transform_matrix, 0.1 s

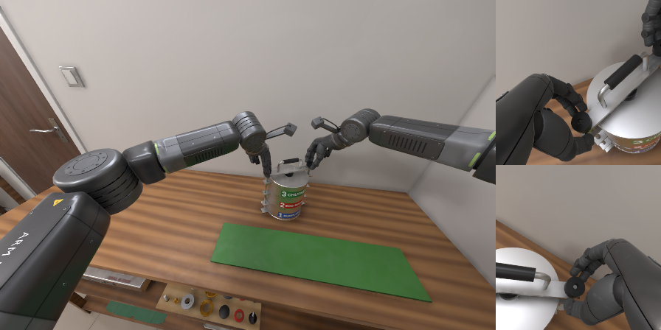R 640 -245 217, 2 24 -97, 100 -8 0, 30, tips 14 24 125, 24 70 126, 6 69 125, -10 42 57, -22 41 51. L 597 -75 215, -3 -24 -97, -100 6 1, 31, tips 15 -23 124, 24 -69 126, 7 -69 125, -10 -42 59, -22 -41 53. Base. Head -1 29. Camera 117 -2 552, 84 -1 -55, -1 -100 0
right matrix: 0.076 0.997 0.021 0.640 0.968 -0.079 0.239 -0.245 0.240 0.002 -0.971 0.217; gripper: 0.030; thumb: 0.014 0.024 0.125; index: 0.024 0.070 0.126; middle: 0.006 0.069 0.125; ring: -0.010 0.042 0.057; little: -0.022 0.041 0.051
left matrix: -0.059 -0.998 -0.026 0.597 -0.969 0.063 -0.241 -0.075 0.242 0.011 -0.970 0.215; gripper: 0.031; thumb: 0.015 -0.023 0.124; index: 0.024 -0.069 0.126; middle: 0.007 -0.069 0.125; ring: -0.010 -0.042 0.059; little: -0.022 -0.041 0.053
base: 0.000 0.000 0.000
head: -0.009 0.513

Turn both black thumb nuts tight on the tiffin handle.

right matrix: -0.235 0.970 -0.058 0.641 0.942 0.242 0.235 -0.247 0.242 0.001 -0.970 0.216; gripper: 0.031; thumb: 0.015 0.024 0.125; ring: -0.010 0.041 0.063; little: -0.022 0.039 0.056
left matrix: 0.260 -0.964 0.052 0.598 -0.935 -0.265 -0.235 -0.075 0.240 0.012 -0.971 0.215; thumb: 0.015 -0.024 0.124; middle: 0.007 -0.070 0.125; ring: -0.010 -0.038 0.063; little: -0.021 -0.039 0.056
